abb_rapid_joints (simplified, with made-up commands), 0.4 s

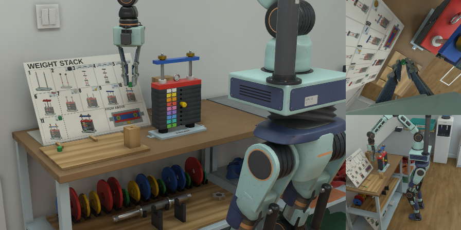R joints -9 40 30 95 -26 51 94, 488 266 197, 2 -1 -100, -69 -72 -1, 15. Torso joints 430. Base. Camera -852 1012 502, 79 -55 -27, -57 -82 0
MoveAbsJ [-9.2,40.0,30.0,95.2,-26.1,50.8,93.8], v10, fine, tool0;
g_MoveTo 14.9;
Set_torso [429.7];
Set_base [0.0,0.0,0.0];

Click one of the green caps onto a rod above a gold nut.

MoveAbsJ [0.5,30.8,35.8,95.7,-21.1,59.8,78.0], v300, fine, tool0;
g_MoveTo 0.1;
